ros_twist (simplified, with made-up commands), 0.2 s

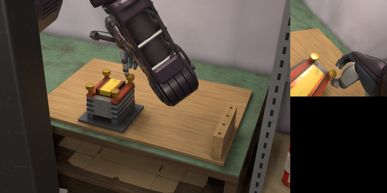R 431 -125 156, 0 0 -100, 100 -10 0, 36, tips 12 15 104, 19 64 105, 5 64 105, -9 34 56, -18 33 50. Base. Camera -607 -414 700, 84 19 -51, 23 -97 1

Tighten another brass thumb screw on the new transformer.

twist: {linear: {x: 0.002, y: 0.001, z: -0.001}, angular: {x: 0.00, y: 0.00, z: 0.00}}
gripper: {position: 0.036}
thumb: {thumb_x: 0.000, thumb_y: 0.000, thumb_z: 0.000}
index: {index_x: 0.000, index_y: 0.000, index_z: 0.000}
middle: {middle_x: 0.000, middle_y: 0.000, middle_z: 0.000}
ring: {ring_x: 0.000, ring_y: 0.000, ring_z: 0.000}
little: {little_x: 0.000, little_y: 0.000, little_z: 0.000}
cmd_vel: {linear: {x: 0.000, y: 0.000}, angular: {z: 0.00}}
